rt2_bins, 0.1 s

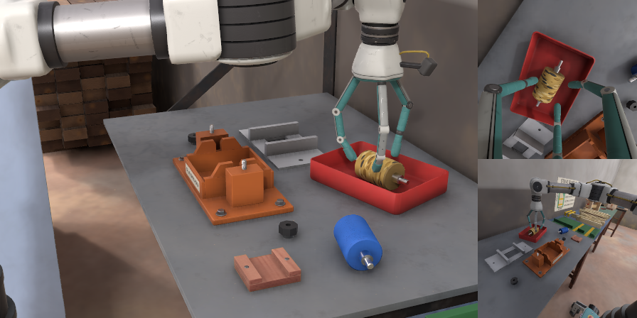R 713 -31 861, 0 0 -100, -94 -33 0, 67, tips 0 -54 200, 29 16 200, -29 17 200. Camera 270 -1012 1297, 19 90 -38, 98 -21 -2

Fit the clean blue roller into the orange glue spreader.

0 120 114 130 128 128 121 157 128 128 128 128 128 128 128 128 128
